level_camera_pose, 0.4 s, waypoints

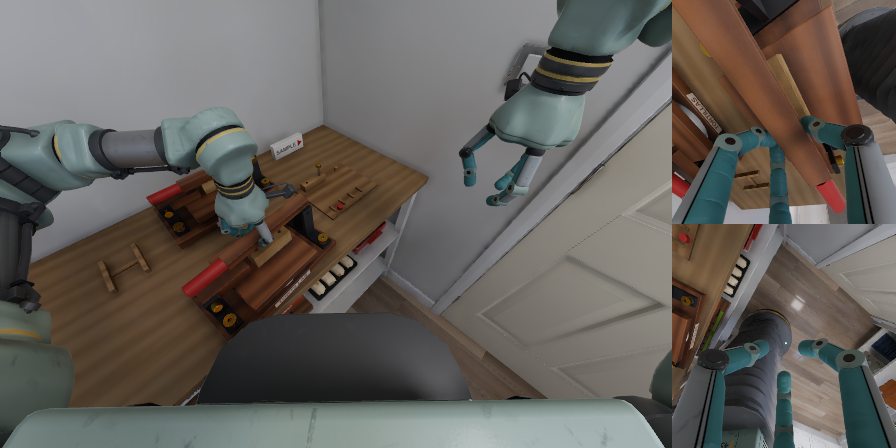R 255 246 286, 0 100 -1, 78 0 -63, 40, tips 0 -28 147, 24 14 147, -24 14 146. L -188 404 305, -11 99 7, 78 13 -61, 21, tips 0 29 146, 5 -12 141, -5 -12 141. Base. Camera 555, 0 77 64, 100 0 0
R564561321500600499578500437040t500500500i500500500m500500500 L453601326489599507578513439021t500500500i500500500m500500500 B500500500

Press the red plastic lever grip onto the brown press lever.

L453601326491599505579510439021t500459476i475524472m523523475
